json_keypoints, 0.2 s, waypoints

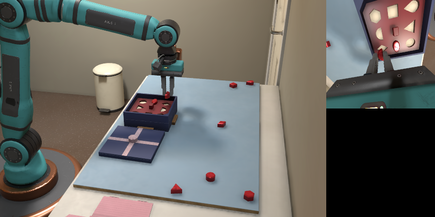R 686 145 106, 0 1 -100, -99 -15 0, 16. Base. Camera 1129 -1039 695, -32 83 -46, 93 36 -1
{"arm": {"points": [686.4, 144.9, 226.3, 704.2, 148.2, 106.3, 668.8, 142.8, 106.3]}, "base": [0.0, 0.0, 0.000]}

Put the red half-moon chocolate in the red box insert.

{"arm": {"points": [687.1, 101.3, 224.1, 704.0, 103.1, 104.2, 670.7, 98.4, 104.1]}, "base": [0.1, 0.2, 0.000]}
